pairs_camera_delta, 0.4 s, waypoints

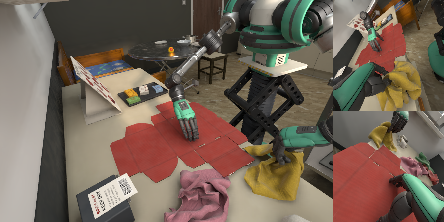R 98 81 756, 8 85 52, 39 45 -80, 96, tips 15 -12 123, 21 106 124, 3 110 124, -13 107 122, -28 104 102. L 359 136 511, 8 84 54, 77 30 -57, 0, tips 20 -62 119, 20 -75 127, 4 -41 121, -12 -52 122, -28 -54 109. Base. Camera 1298, -8 -84 -54

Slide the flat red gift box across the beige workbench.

R: position x=+0 y=+4 z=+8 rotation rx=+0.8 ry=+0.2 rz=+0.0 grip=-6 thumb thumb_x=+2 thumb_y=+4 thumb_z=+1 index index_x=+0 index_y=+0 index_z=+0 middle middle_x=+0 middle_y=-16 middle_z=+3 ring ring_x=+0 ring_y=+0 ring_z=+0 little little_x=+0 little_y=+0 little_z=+0 | L: position x=+5 y=+3 z=-3 rotation rx=+0.1 ry=+0.1 rz=-0.2 thumb thumb_x=-1 thumb_y=-17 thumb_z=-10 index index_x=+0 index_y=+25 index_z=-7 middle middle_x=+0 middle_y=+2 middle_z=-1 ring ring_x=+0 ring_y=+0 ring_z=+0 little little_x=+0 little_y=+0 little_z=+0 | base forward=+0 left=+0 turn_left=+0.0
